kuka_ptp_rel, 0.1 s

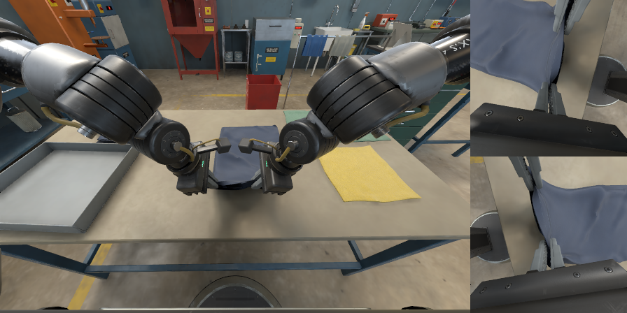R joints 123 20 -100 140 -58 0 121, 386 -58 929, 23 32 -92, 97 1 24, 8. L joints 122 20 -97 140 -61 0 122, 385 60 930, 23 -31 -92, -97 -1 -24, 4. Torso joints 587. Base. Head 0 45. Camera 132 0 1285, 71 0 -71, 0 -100 0

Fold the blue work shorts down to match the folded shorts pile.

R: PTP_REL {A1 0.89, A2 0.72, A3 1.07, A4 -0.04, A5 0.54, A6 2.77, A7 0.65}
R: GRIP(5.3)
L: PTP_REL {A1 1.16, A2 0.35, A3 0.75, A4 -0.05, A5 0.72, A6 2.54, A7 0.78}
L: GRIP(5.9)
